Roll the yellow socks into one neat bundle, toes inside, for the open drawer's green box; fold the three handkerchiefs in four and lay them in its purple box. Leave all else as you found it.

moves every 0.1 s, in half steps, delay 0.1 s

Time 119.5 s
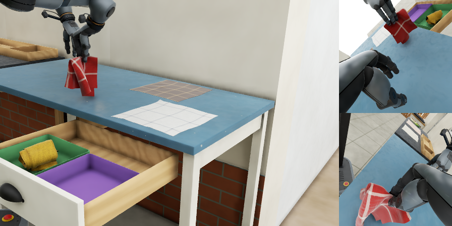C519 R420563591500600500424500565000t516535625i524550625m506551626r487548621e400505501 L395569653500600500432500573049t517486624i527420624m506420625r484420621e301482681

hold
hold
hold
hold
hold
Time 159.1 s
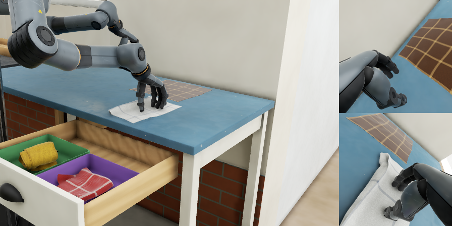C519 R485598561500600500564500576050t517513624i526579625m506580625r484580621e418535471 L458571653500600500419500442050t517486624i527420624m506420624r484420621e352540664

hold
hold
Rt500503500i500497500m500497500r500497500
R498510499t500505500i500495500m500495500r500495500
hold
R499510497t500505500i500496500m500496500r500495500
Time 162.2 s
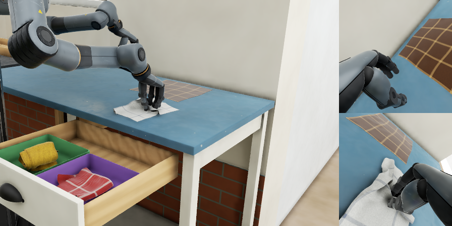C519 R485598561500600500564500577003t516533624i524553625m506553625r487548621e418535471 L458571653500600500419500442050t517486624i527420624m506420624r484420621e351540664

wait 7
R498510499
hold
hold
R497508497
hold
R498508499
hold
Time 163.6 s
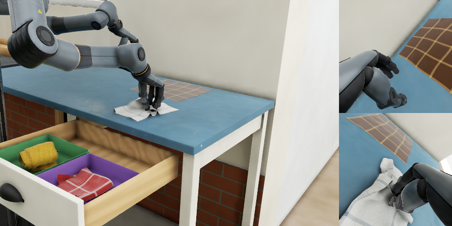C519 R485598561500600500564500576001t516536624i524553625m506553625r487548621e418535471 L458571653500600500419500442050t517486624i527420624m506420624r484420621e352540664

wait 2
R498506499
hold
R498506499
R498504499
R498502499
R498500499
R498492499
R500478500
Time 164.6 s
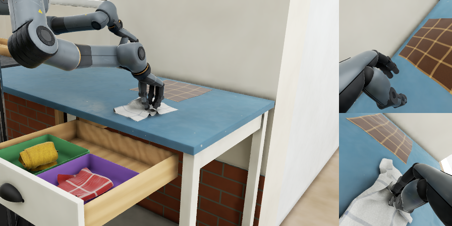C519 R485597561500600500564500576000t516536624i524552625m506553625r487548621e418535470 L458571653500600500419500442050t517486624i527420624m506420624r484420621e352540664

R501452498
R500430496e516470476
R495422490
R492422482
R488424476
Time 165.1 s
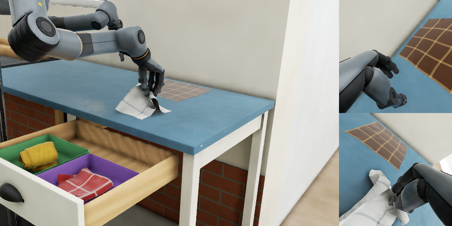C519 R484580559500600500564500576000t516536624i524552625m506553625r487548621e421527464 L458571653500600500419500442050t517486624i527420624m506420624r484420621e351540664

R487426473
R488438474
R491454479
R495476490
hold
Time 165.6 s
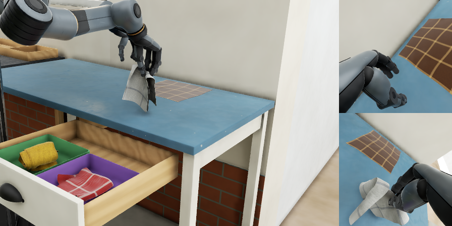C519 R481563553500600500564500577000t516536624i524552625m506553625r487548621e420518457 L458571653500600500419500442050t517486624i527420624m506420624r484420621e351540664

hold
hold
R500502500
hold
hold
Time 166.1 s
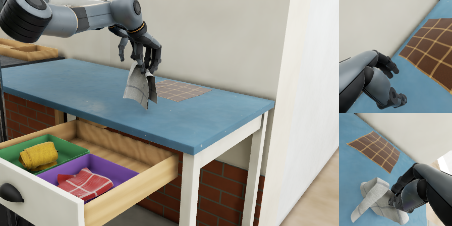C519 R481563553500600500564500577000t516536624i524552625m506553625r487548621e420518457 L458571653500600500419500442050t517486624i527420624m506420624r484420621e351540664

hold
hold
hold
hold
hold
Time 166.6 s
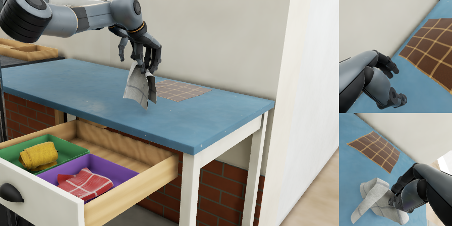C519 R481563553500600500564500577000t516536624i524552625m506553625r487548621e420518457 L458571653500600500419500442050t517486624i527420624m506420624r484420621e351540664

hold
hold
hold
hold
hold
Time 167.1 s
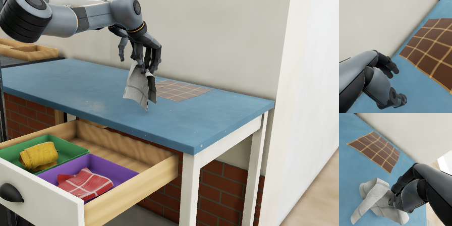C519 R481563553500600500564500577000t516536624i524552625m506553625r487548621e420518457 L458571653500600500419500442050t517486624i527420624m506420624r484420621e351540664

hold
R488504474
R475506452500498500500
R476506457
R485504473
R492504482
